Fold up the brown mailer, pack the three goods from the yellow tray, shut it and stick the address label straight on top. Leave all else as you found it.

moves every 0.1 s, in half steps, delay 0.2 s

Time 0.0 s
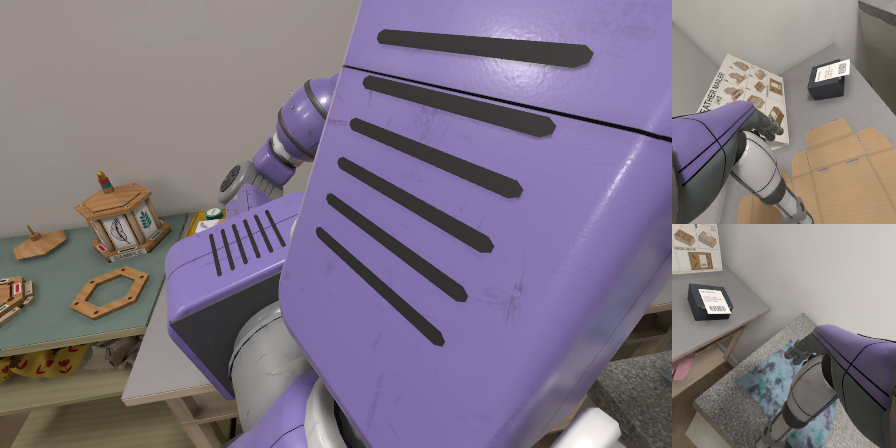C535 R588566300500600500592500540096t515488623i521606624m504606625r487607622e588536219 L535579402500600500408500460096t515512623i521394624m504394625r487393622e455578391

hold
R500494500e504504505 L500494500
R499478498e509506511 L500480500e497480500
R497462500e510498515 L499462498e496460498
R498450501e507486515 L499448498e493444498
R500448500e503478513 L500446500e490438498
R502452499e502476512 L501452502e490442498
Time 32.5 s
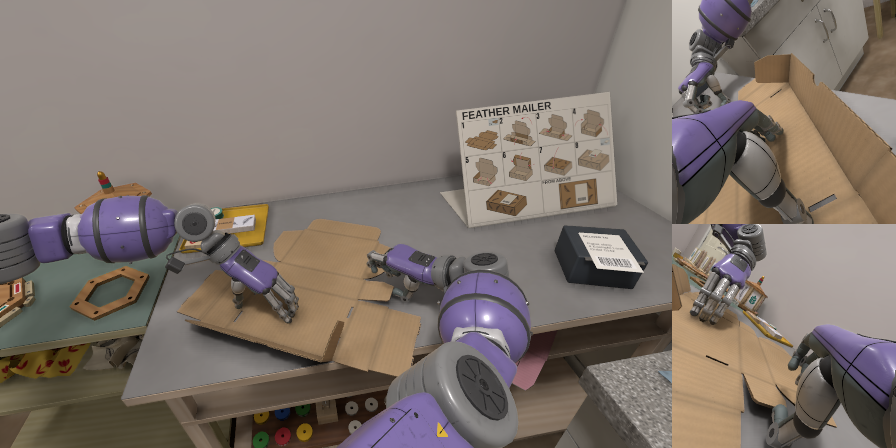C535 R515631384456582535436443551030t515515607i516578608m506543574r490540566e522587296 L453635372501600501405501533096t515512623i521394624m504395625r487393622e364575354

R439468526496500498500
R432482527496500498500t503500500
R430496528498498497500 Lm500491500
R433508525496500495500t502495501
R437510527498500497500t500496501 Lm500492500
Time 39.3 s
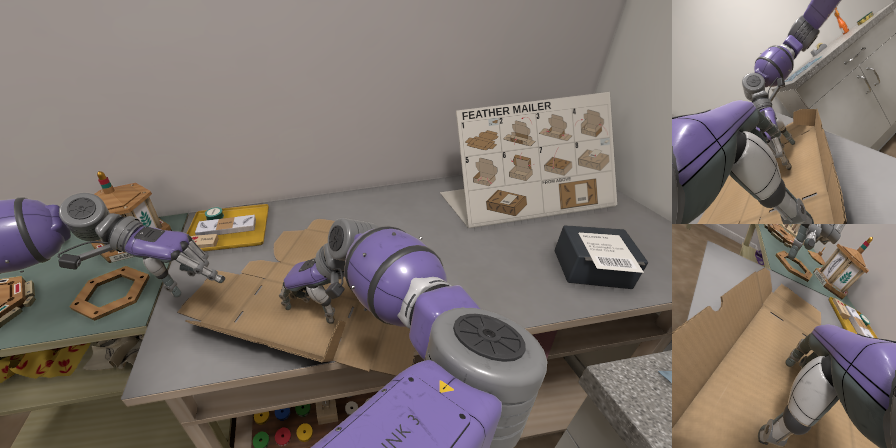C535 R476636369500600500408500540056t515498624i515595625m506543574r490540566e527575296 L427611367542591493411542516071t515512623i515394624m506456579r490460569e327570335

L504508486498492491500t500485501i499511502r500500499
R506524498497500493500 L505512478499488486500t500485498i500512501
Ri500493501 L506514475497488484500t500488492i500513495
Rt500508501i501491501m500500499r500500499 L507514474499488483500t501488484i500511490
Rt500515501i501485501m501500497r500500497 L507516474499488483500t501491485i501512483
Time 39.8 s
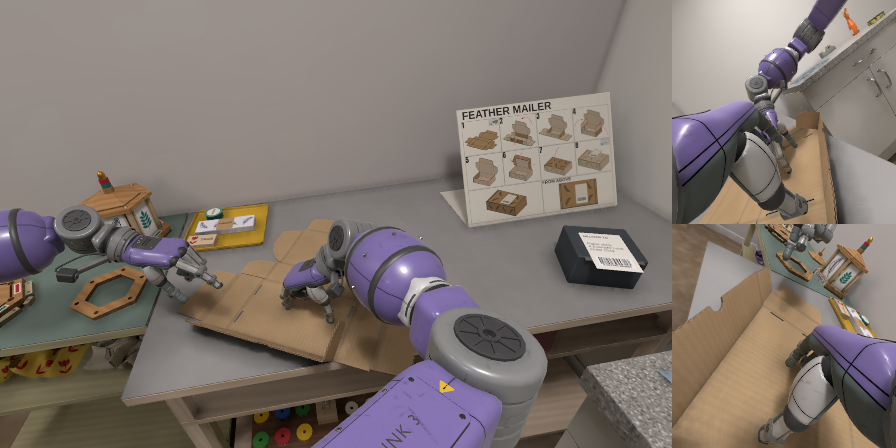C535 R476635369500600501408500540055t515499625i515595626m506543574r490540566e527575296 L429612363548587495413549511048t515495623i515407625m506457574r490460566e325571333

Rt500521500i501479501 L507518474499490483500t499497498i500505497
Ri501479501m500500497r500500497 L507520477497490484500t500491498i501510498m500500498r500499498
Rt501516500i501481501m500500497r500500497 L507524479497488484500t500499497i500502495m500499500r500499500
Rt501506500i501486501m500500497r500500497 L507534479497488484500t500495498i501506496m500500499r500500499e491542469
Rt501500500i500491500m500500497r500500497 L504542486498492488500t500490497i501510495m500500497r500500497e499554470
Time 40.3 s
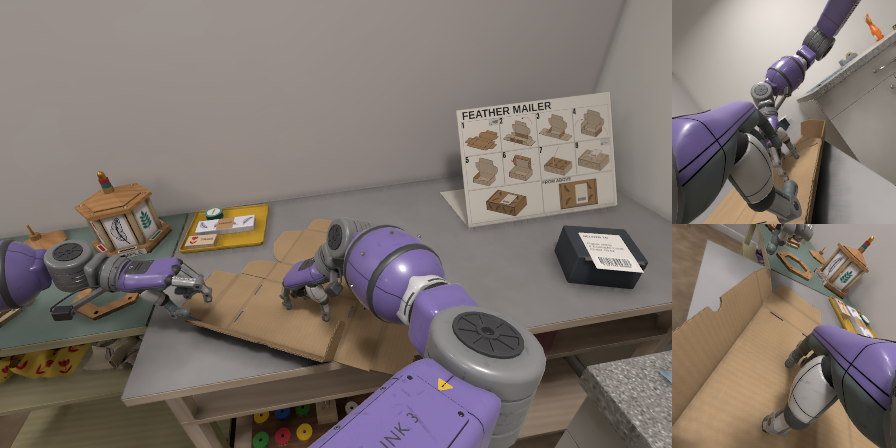C535 R476635370501600500408501540043t515510625i515592626m506544570r490540563e527575296 L431616357561579499421561502026t516481610i516424614m506457573r490459565e321574326

Rt500496500i500495500m500500497r500501497 L500548497499496493500t500501499i500499498m500500501r500501501
Rt500494500i500497500m500500497 L498550504t500506499i499494498
Rt500493500i500499500m500501499r500502499 L498550507r500500502e512544483
Rt500492500m500500501r500501501 L498540507
Ri500500501m500500503r500500503 L499522506i500499500
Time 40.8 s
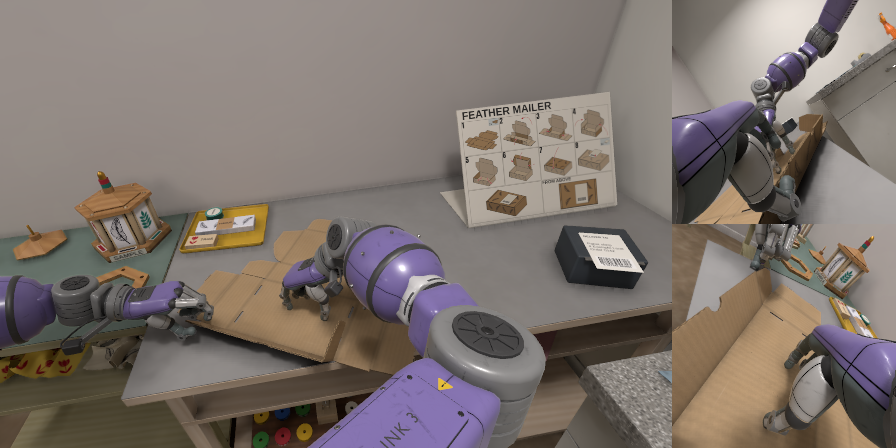C535 R476635370501600500408501540041t515511625i515591626m506544565r490541558e527575296 L431627355567574502426567498026t516482607i516424608m506456574r490460566e321585320

Rt500492499m500500504r500499503 L501506504500498500500
Ri500501500r500499503
Rm500500503r500499503
Rt500498500
Rm500500502 L501494514498506501500
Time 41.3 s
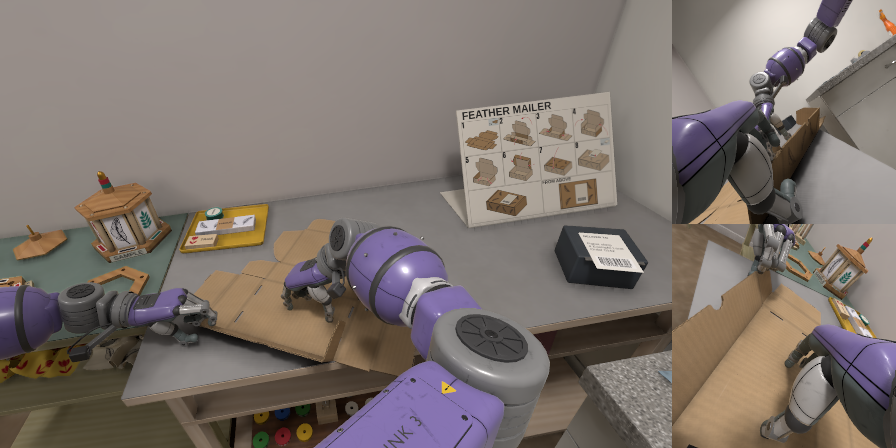C535 R477635369500600501408500540050t515503624i515593626m506544570r490541562e528575296 L431631355567574503426567497030t516484607i516423608m506456574r490460566e322590318

Rt500498500r500500501 L502480532500514503500e516500523
Rm500500501 L512468544501522504500e530504537
Rr500500501 L527466543501526507500
Rm500500501 L540468534500526510500
L550472524500524510500
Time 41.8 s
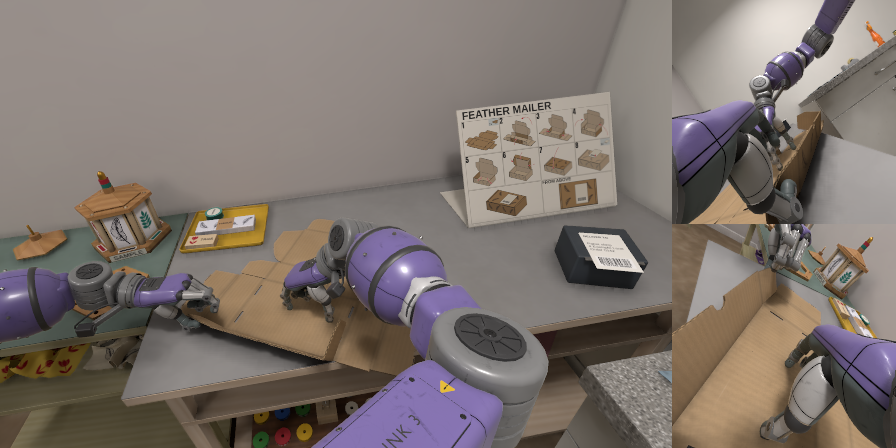C535 R477635370501600501408500540051t515502624i515593625m506544572r490540564e527575296 L432626361565576496425565506030t516484607i516423608m506456574r490460566e325590323

L554482510501516507500t500499499
L558490499501510504500
L557498488500506500500
L552506479500504500500
L545516469500504500500e522512508
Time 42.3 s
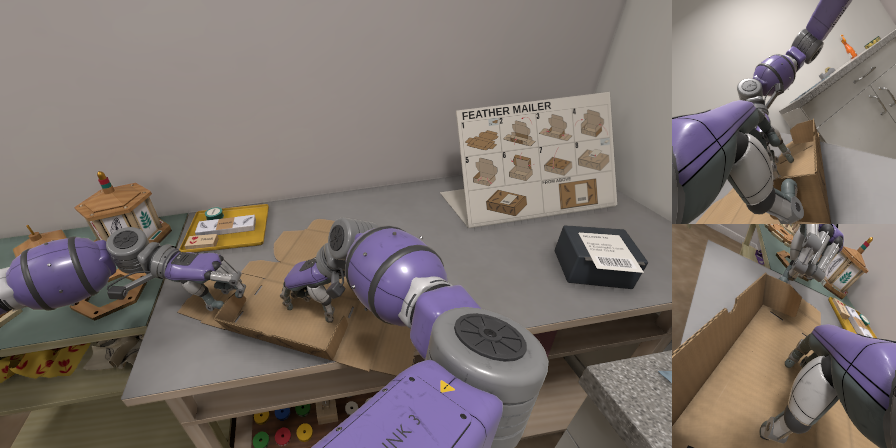C535 R477635370501600501408500540051t515502624i515593625m506544573r490540565e527575296 L445621364559580486423561518030t516484607i516423608m506456574r490460566e339592335

L534524463500504500500t499500500e512510503
L522530457500504500500
L509534454500504500500
L502516473
L498480510t501500500
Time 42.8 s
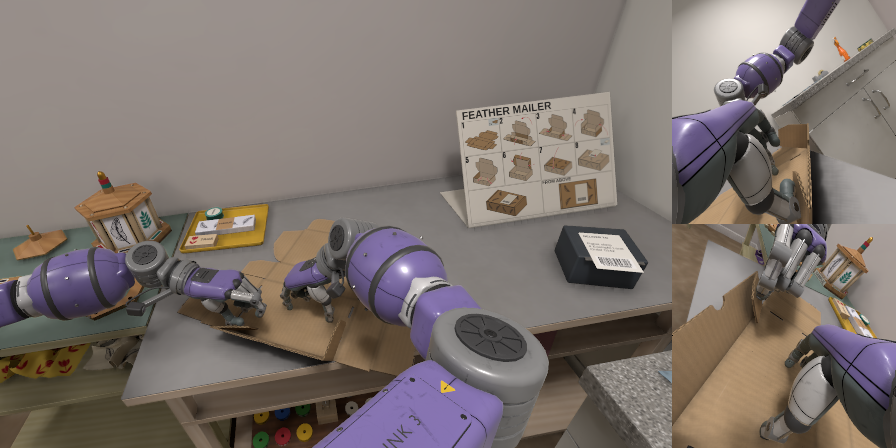C535 R477635370501600501408500540051t515502624i515593625m506544573r490540565e527575296 L454626354558580484423560522029t515484607i516423608m506456574r490460566e344595337

L493448536499496498500t502500500
L489434544t502500500
L488434536500496500500t501500500e490464516
L487430531500496500500e487460516
L486444521
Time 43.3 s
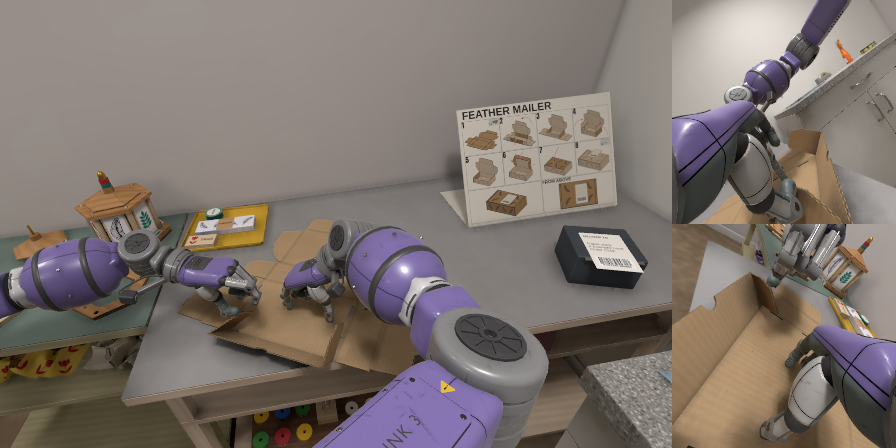C535 R477635370501600501408500540051t515502624i515593625m506544573r490540565e527575296 L452617358559579484424561521029t516484607i516423608m506456574r490460566e343593337

L493470511
hold
L502502503
hold
hold
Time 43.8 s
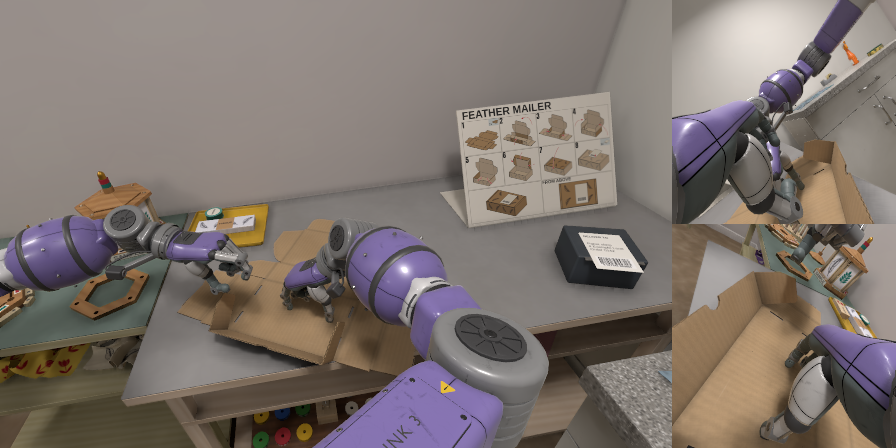C535 R477635370501600501408500540051t515502624i515593625m506544573r490540565e528575296 L450608361559579485423561519029t516484607i516423608m506456574r490460566e341587340

hold
L502508547502494512500
L503512593503486523500
L503512616503482529500
L503514616504482530500e554466542
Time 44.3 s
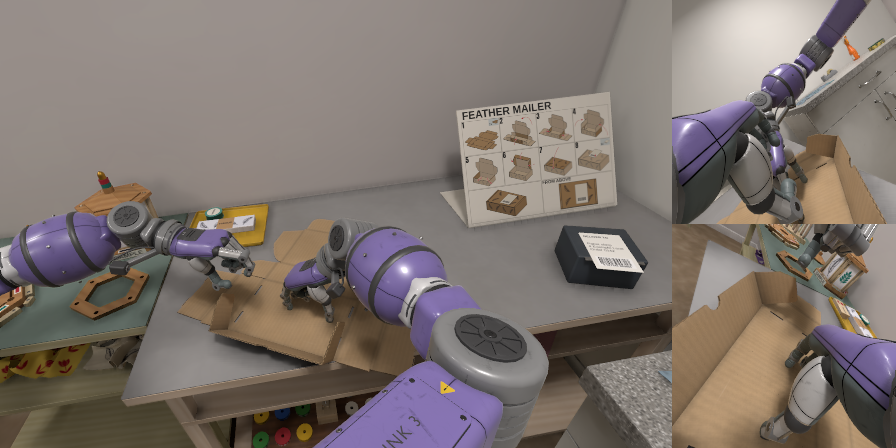C535 R477635370501600501408500540051t515502624i515593625m506544573r490540565e528575296 L450608367556582487420557518029t516484607i516423608m506456574r490460566e342586341

L503514613505484529500e561464541
L503514616505484529500e567464539
L499520614505484529500e570466533
L488530607504484530500
L467550580503490526500
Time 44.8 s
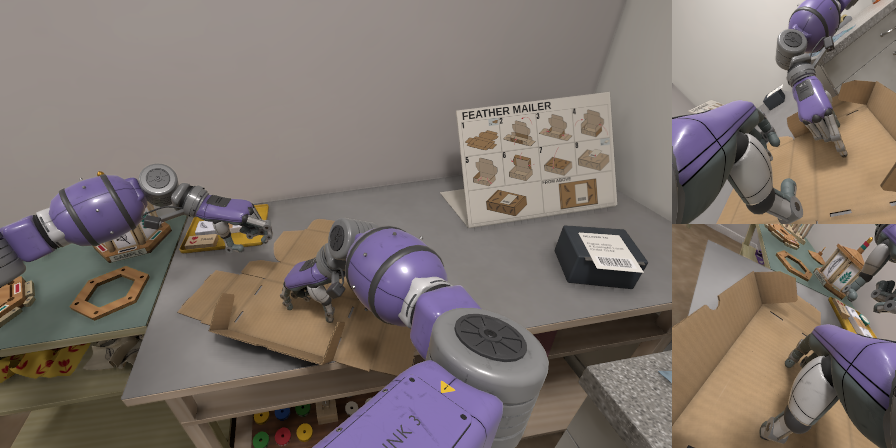C535 R477635370501600501408500540051t515502624i515593625m506544573r490540565e528575296 L450612397534594496406534506029t516484607i516423608m506456574r490460566e357578351

L451574554503494523500
L457596529502498522500
L480602513502498519500
L498590504502500512500
L506564501501500504500
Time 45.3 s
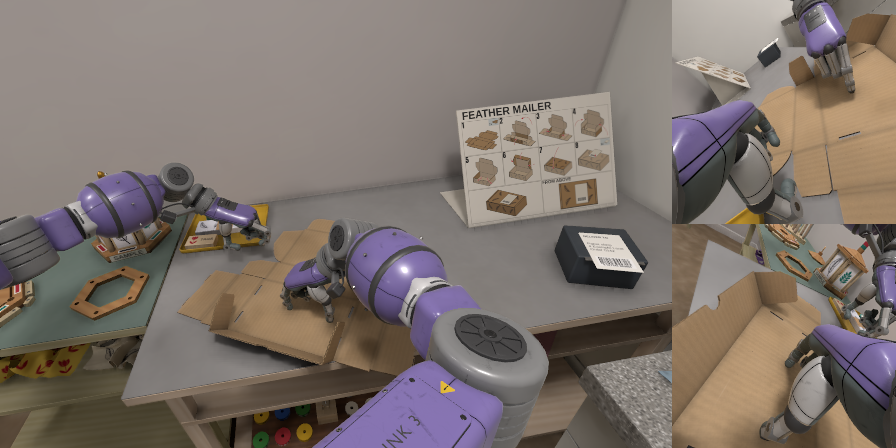C535 R477635370501600501408500540051t515502624i515593625m506544573r490540565e528575296 L440629412514599499401514501029t516484607i516423608m506456574r490460566e369577355

L506532501
hold
hold
L506506501
L513506497
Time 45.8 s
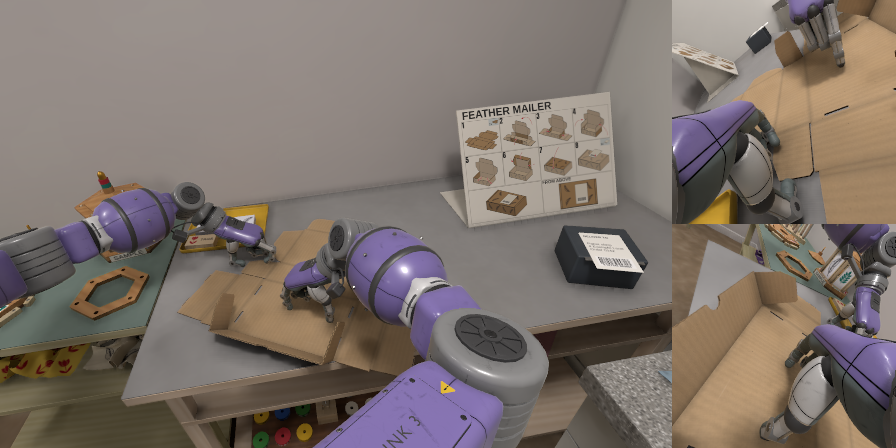C535 R477635370501600501408500540051t515502624i515593625m506544573r490540565e528575296 L441640411510599500401510501029t516484607i516423608m506456574r490460566e375582354

L516506495
L516506495499500498500
L515502496498500488500e494504499
L512500496498500478500
L507498497499500470500
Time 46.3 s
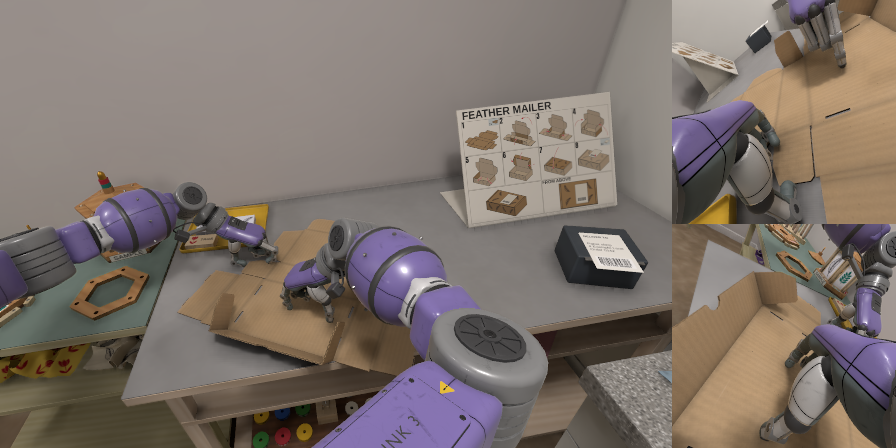C535 R477635370500600501408500540052t515501624i515592625m506544573r490540565e528575296 L442639411510599501401510500031t515486607i516423608m506456574r490460566e375582354

L507494497498502466500
L507490497497502461500t502497499
L506486495497500458500t503496499
L506480495497500458500
L509474495499500460500t504495498
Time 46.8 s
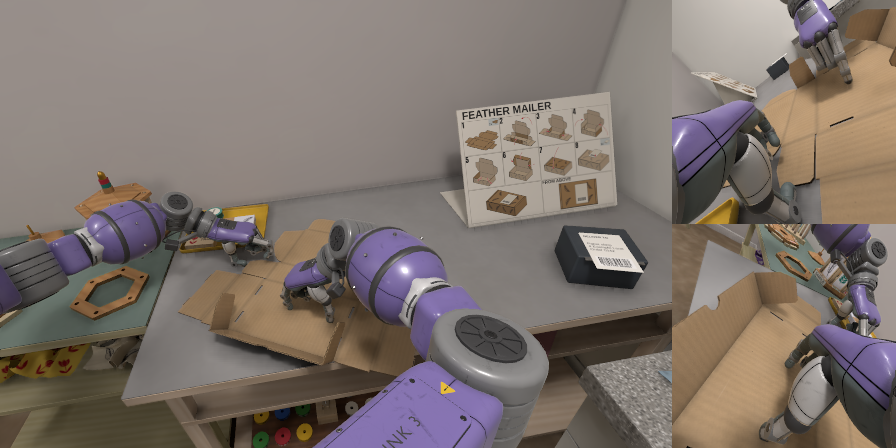C535 R477635370500600501408500540052t515501624i515592625m506544573r490540565e528575296 L443637411536593500407536501032t514486608i516423608m506456574r490460566e371586352

L513466494498500466500
L524462491499500473500t504496498
L536460487498500488500t504498499
L550464483500500500500
L554466485499500506500t500502501e498484507
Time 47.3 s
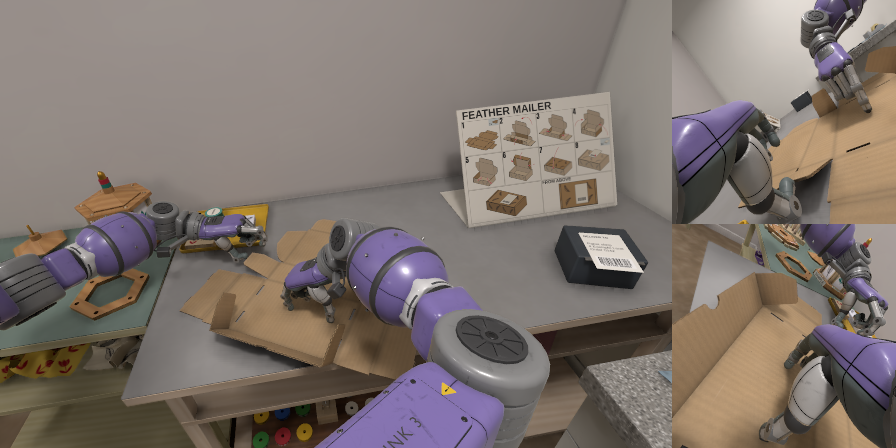C535 R477635369500600501408500540051t515501624i516590625m506544573r490540565e528576296 L445628410560580500420560501027t516481606i516423608m506456574r490460566e368592348

L555476482499500506500t498503501e505484509
L559488481499500506500
L561500480499500506500
L559512481499500506500
L556526481499500506500
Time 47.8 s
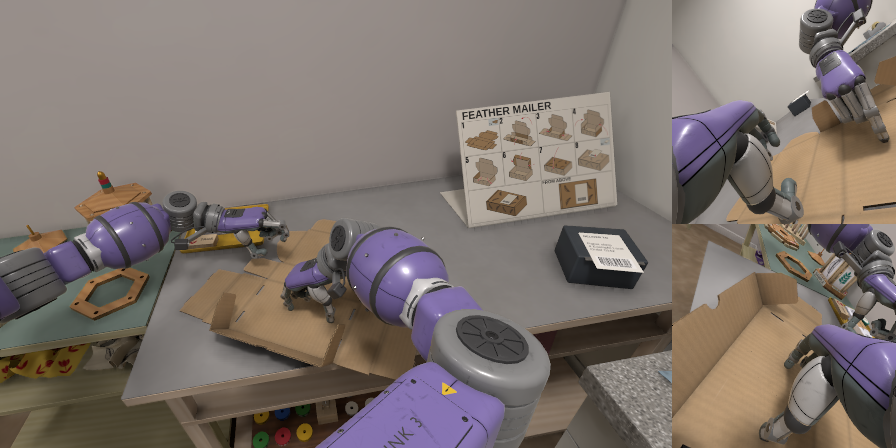C535 R477635369500600501408500540051t515501624i516591625m506544573r490540565e528575296 L459622405556583500417556501029t517484607i516423608m506456574r490460566e369589350

L550538486501500507500
L541548487501500507500
L532554492499500506500
L521552494499500506500
L506502501500500510500e501484507
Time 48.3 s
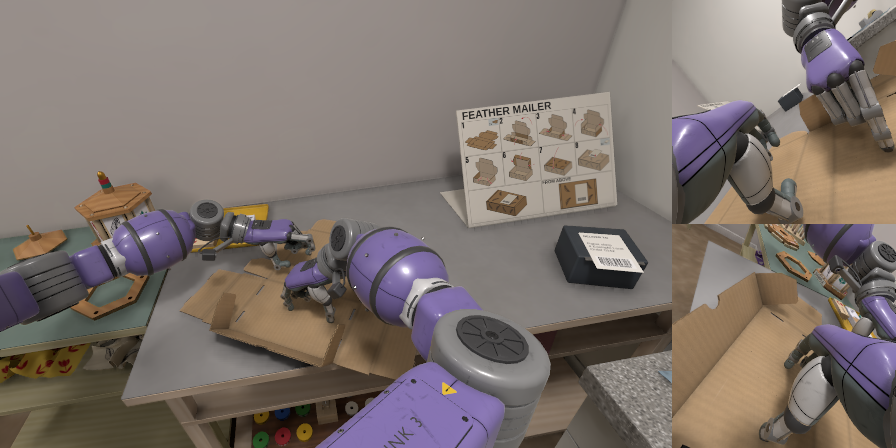C535 R477635369500600501408500540051t515501624i516591625m506544573r490540565e528575296 L472630400551586499414551501029t516484607i516423608m506456574r490460566e378591350

L492450506500500513500
L477422513500498513500
L467422516500500513500
L459422520500500510500e464442519
L458432518500500510500
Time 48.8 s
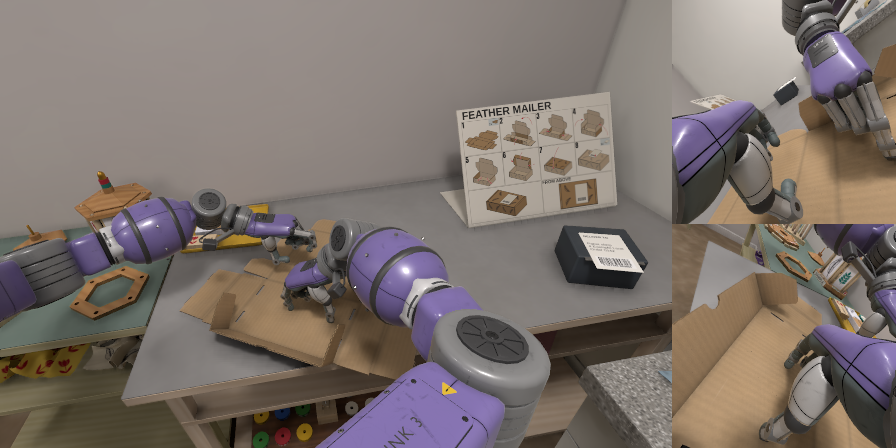C535 R477635369500600501408500540051t515501624i516591625m506544573r490540565e528575296 L470623401543590500410543500030t516484607i516423608m506456574r490460566e377587352

L473458514
L489486506
hold
hold
hold
L501502504498500501500
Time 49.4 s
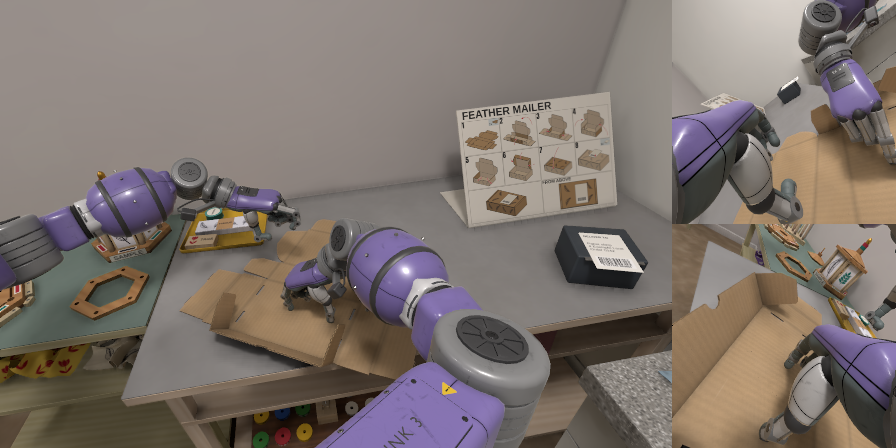C535 R477635369500600501408500540051t515501624i516590625m506544573r490540565e528575296 L463612403538593500407538501030t516484607i516423608m506456574r490460566e371577355

hold
hold
L500504503
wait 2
L473518514501502507500
L445534524501502517500
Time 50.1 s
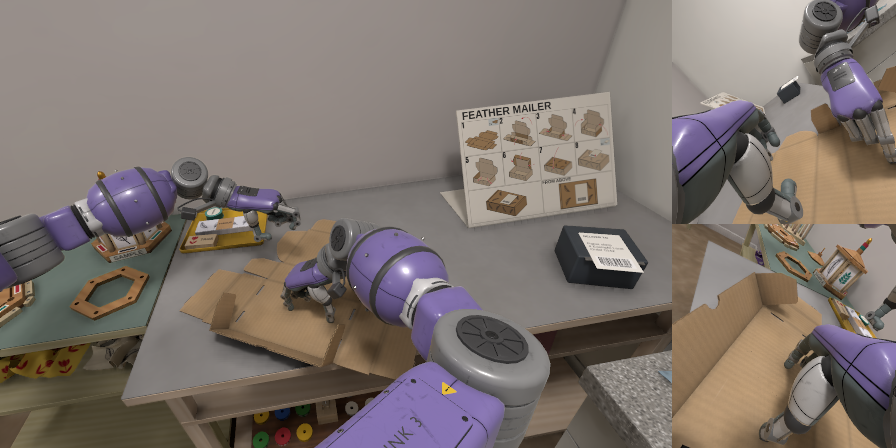C535 R477635369500600501408500540051t515501624i516590625m506544573r490540565e528575296 L463612403537593500407537500030t516484607i516423608m506456574r490460566e371577355

L428544532499502521500
L428544532499502521500
L434548530500502523500
L442556526500500523500
L465570517499500518500
